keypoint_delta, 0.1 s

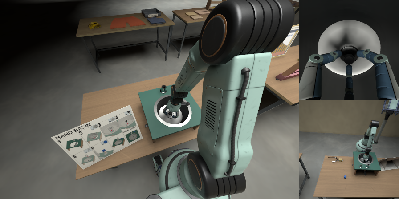R 156 664 333, 0 100 -1, -45 -1 -90, 44, tips 0 -30 146, 26 15 146, -26 15 146. Base. Camera 784, 0 83 57, 100 0 0

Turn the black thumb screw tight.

R501500500481500506514500494t500500500i500500500m500500500 B500500500
